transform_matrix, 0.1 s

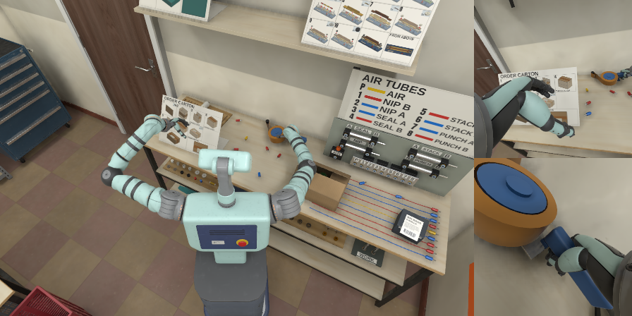R 701 -371 14, -4 -11 -99, 94 -35 1, 0, tips 28 56 87, 17 37 92, 4 25 71. L 501 232 328, 0 -58 -82, -100 0 0, 73, tips 13 3 104, 18 -82 105, 3 -82 105. Base. Camera -507 -81 1323, 64 4 -77, 1 -100 -4
right matrix: 0.352 0.935 -0.036 0.701 0.928 -0.354 -0.115 -0.371 -0.120 0.007 -0.993 0.014; gripper: 0.000; thumb: 0.028 0.056 0.087; index: 0.017 0.037 0.092; middle: 0.004 0.025 0.071
left matrix: -0.003 -1.000 0.001 0.501 -0.817 0.002 -0.576 0.232 0.576 -0.002 -0.817 0.328; gripper: 0.073; thumb: 0.013 0.003 0.104; index: 0.018 -0.082 0.105; middle: 0.003 -0.082 0.105
base: 0.000 0.000 0.000

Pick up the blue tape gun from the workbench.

right matrix: 0.352 0.935 -0.043 0.701 0.928 -0.355 -0.117 -0.371 -0.124 0.002 -0.992 0.020; thumb: 0.027 0.071 0.072; index: 0.016 0.027 0.084; middle: 0.003 0.021 0.056
left matrix: -0.009 -1.000 0.001 0.502 -0.818 0.007 -0.575 0.223 0.575 -0.006 -0.818 0.326; gripper: 0.074; thumb: 0.013 0.006 0.104; index: 0.018 -0.084 0.105; middle: 0.003 -0.084 0.105
